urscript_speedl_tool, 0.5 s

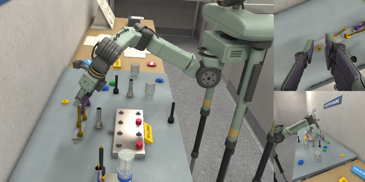R -170 547 915, -43 88 18, 38 0 93, 22. Base. Camera 715, 3 47 88, 100 -7 0

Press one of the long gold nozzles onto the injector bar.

speedl(in_tool([-0.078, -0.001, 0.149, 0.00, 0.00, 0.00]), a=5)
rq_move(209)
set_base([0.000, 0.000, 0.000])
